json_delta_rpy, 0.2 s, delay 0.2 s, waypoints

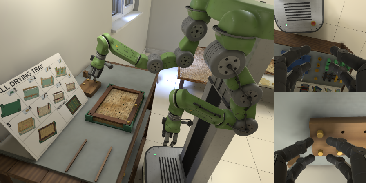R 623 -198 83, 29 -7 -95, 25 97 0, 22, tips 18 -20 146, 18 19 147, -18 20 146, -18 -19 146. L 192 191 -9, 0 0 -100, 7 100 0, 35, tips 19 25 146, 18 -25 147, -18 -25 147, -18 25 147. Base. Camera 410 785 665, -6 -83 -56, -100 0 10

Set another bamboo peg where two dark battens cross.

{"right": {"position": {"x": -0.6, "y": 0.6, "z": -14.1}, "grip": 0.19, "thumb": {"thumb_x": 0.0, "thumb_y": -0.1, "thumb_z": 0.0}, "index": {"index_x": 0.0, "index_y": 0.5, "index_z": 0.1}, "middle": {"middle_x": 0.0, "middle_y": 0.1, "middle_z": -0.1}, "ring": {"ring_x": 0.0, "ring_y": 0.8, "ring_z": 0.0}}, "left": {"position": {"x": 0.3, "y": 0.4, "z": -0.2}, "rotation": {"roll": 0.1, "pitch": 0.0, "yaw": 0.0}, "thumb": {"thumb_x": 0.0, "thumb_y": -0.7, "thumb_z": 0.1}, "index": {"index_x": 0.0, "index_y": 1.1, "index_z": -0.1}, "middle": {"middle_x": 0.0, "middle_y": -0.3, "middle_z": 0.0}, "ring": {"ring_x": 0.0, "ring_y": -0.1, "ring_z": -0.1}}, "base": {"forward": -0.7, "left": 0.3, "turn_left": 0.0}}
